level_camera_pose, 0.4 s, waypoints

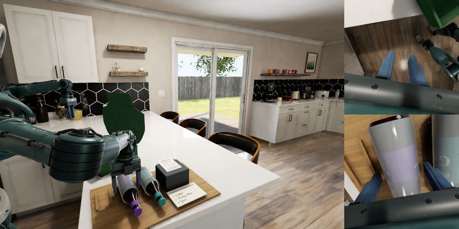R -189 419 580, -1 100 -2, 87 2 49, 82. L -661 213 1015, 7 100 -5, 6 -6 -100, 28. Base. Camera 466, 0 20 98, 100 1 0
R453605395499600498587502549082 L335553504507600495506494400028 B500500500

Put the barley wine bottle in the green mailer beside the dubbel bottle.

R453608395500600498587501549082
